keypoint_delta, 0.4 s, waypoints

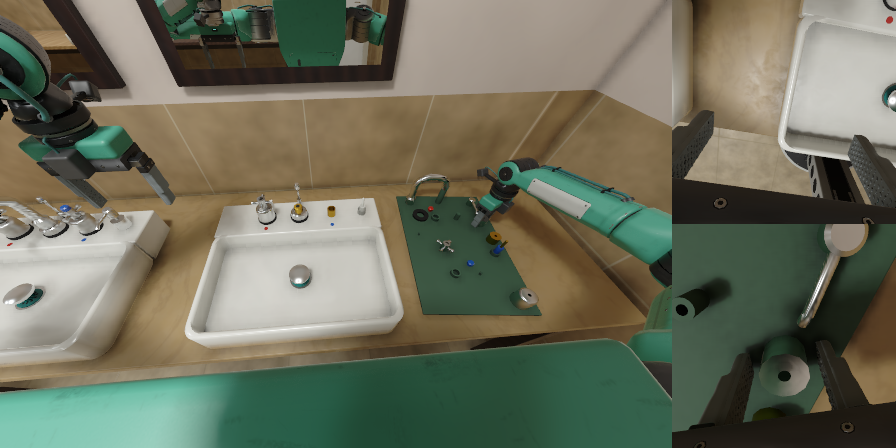R 513 602 514, 1 100 0, 86 0 50, 52. L -361 278 288, -1 100 0, 100 1 8, 110. Base. Camera 629, 0 77 64, 100 0 0

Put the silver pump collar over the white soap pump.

R500500500535499520466500480 L499500500501500500501501500 B500500500
